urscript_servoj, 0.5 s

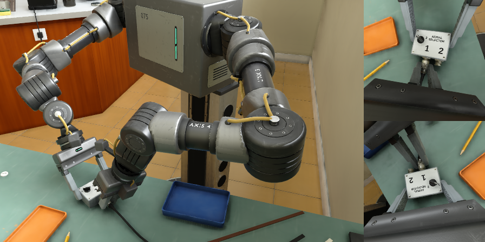R joints 69 5 -77 87 -65 -13 -109, 485 122 821, 0 56 -83, 100 1 0, 80. L joints 76 49 -88 120 -59 -16 -119, 487 195 821, 24 -39 -89, -97 -1 -26, 17. Torso joints 670. Base. Camera 739 712 1397, -60 -60 -53, -71 70 0
servoj([1.2046, 0.0873, -1.3455, 1.5217, -1.1343, -0.2229, -1.9101]) # right
rq_move(70) # right
servoj([1.3336, 0.8466, -1.5428, 2.0880, -1.0366, -0.2868, -2.0754]) # left
rq_move(216) # left
set_torso([0.670])
set_base([0.000, 0.000, 0.0000])

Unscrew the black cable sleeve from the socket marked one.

servoj([1.2003, 0.0868, -1.3481, 1.5186, -1.1297, -0.2264, -1.9137]) # right
rq_move(104) # right
servoj([1.3941, 0.7437, -1.5498, 1.8337, -1.1877, 0.0899, -2.0472]) # left
rq_move(239) # left
set_base([0.000, 0.000, -0.0001])
